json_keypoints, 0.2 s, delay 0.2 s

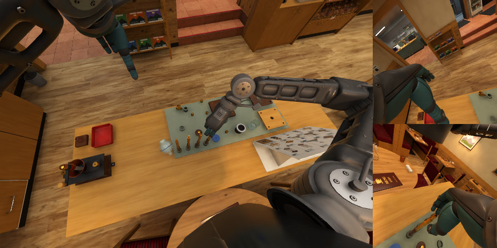R 312 -238 267, -1 -1 -100, -25 97 0, 34, tips 15 22 125, 24 72 126, 7 71 126, -10 40 66. L 531 -39 564, 0 0 -100, -100 0 0, 96, tips 15 12 123, 21 -106 124, 4 -106 125, -13 -107 122. Head -31 67. Camera 210 -30 797, 33 -20 -92, -52 -86 0
{"right": {"points": [313.0, -237.0, 387.0, 318.6, -263.9, 267.1, 305.3, -211.5, 266.9], "thumb": [14.8, 22.1, 124.8], "index": [24.1, 71.6, 125.9], "middle": [6.6, 70.7, 125.8], "ring": [-10.0, 40.3, 65.9]}, "left": {"points": [531.4, -38.6, 683.7, 473.3, -38.7, 563.7, 589.3, -38.6, 563.7], "thumb": [15.1, 12.0, 123.1], "index": [21.1, -105.7, 124.2], "middle": [4.0, -106.2, 125.3], "ring": [-12.5, -106.9, 121.6]}, "head": [-0.541, 1.171]}

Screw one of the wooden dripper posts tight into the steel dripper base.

{"right": {"points": [312.6, -236.8, 369.6, 317.8, -260.8, 249.7, 306.0, -214.3, 249.4], "thumb": [14.8, 25.2, 124.3], "index": [24.1, 68.0, 125.9], "middle": [6.6, 67.7, 125.3], "ring": [-10.0, 40.3, 66.0]}, "left": {"points": [531.2, -38.6, 683.7, 473.2, -38.7, 563.7, 589.2, -38.6, 563.7]}}
